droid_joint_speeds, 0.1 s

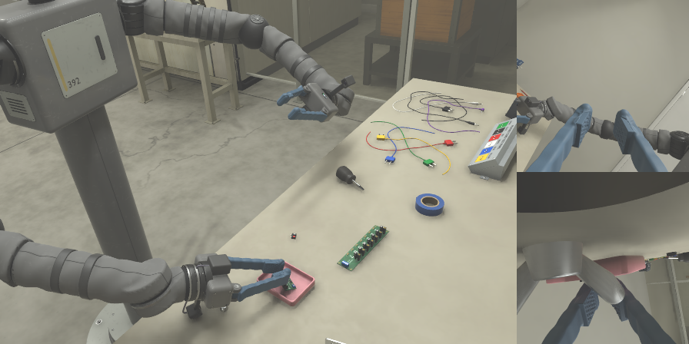R joints 47 40 -59 68 142 -35 108, 720 -176 859, 58 75 -32, -79 61 0, 11. L joints 73 37 -103 56 -122 -105 130, 602 130 1055, -10 -94 33, -77 28 57, 27. Camera 1027 -683 1490, -46 70 -55, 87 49 -9

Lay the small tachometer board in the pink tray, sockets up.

[-0.02, 0.00, 0.02, -0.02, 0.01, -0.02, -0.03, 1.00, 0.00, 0.00, 0.00, 0.00, 0.00, 0.00, 0.00, 0.79]
